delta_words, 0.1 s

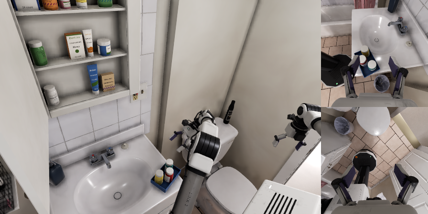R 659 673 636, 0 100 0, 98 0 -18, 96. L 134 769 707, -71 62 -33, -42 0 91, 75. Camera 1867, 4 60 80, 100 -7 0

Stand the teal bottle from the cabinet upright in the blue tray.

R right 0 tipaway 0 L up 8 cw 1
